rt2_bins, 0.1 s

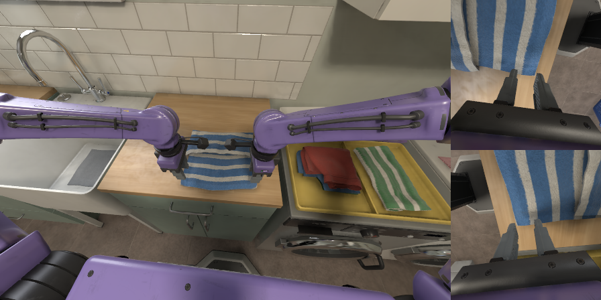R 392 -58 108, 2 4 -100, 99 11 3, 31. L 379 175 108, 2 -4 -100, -100 0 -2, 31. Base. Head 6 52. Camera 125 8 565, 61 6 -79, 10 -99 0

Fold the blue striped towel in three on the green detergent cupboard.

0 128 128 128 128 128 128 171 128 128 128 129 128 128 171 128 128 128 128 128
